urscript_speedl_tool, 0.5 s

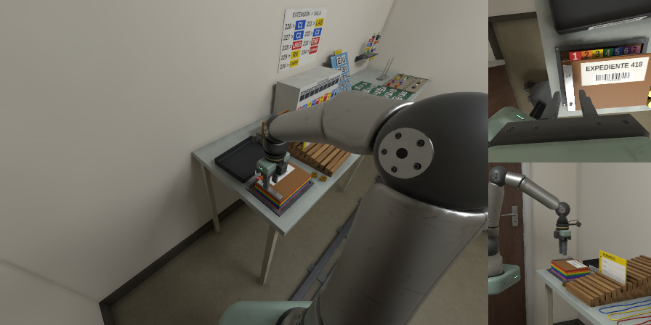R 94 491 438, 0 100 0, 74 0 68, 36. Base. Head 0 42. Camera 588, 0 67 74, 100 0 0

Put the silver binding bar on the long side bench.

speedl(in_tool([0.000, 0.000, 0.020, 0.00, 0.00, 0.00]), a=5)
rq_move(171)
set_base([0.000, 0.000, 0.000])
set_head([0.00, 0.00])
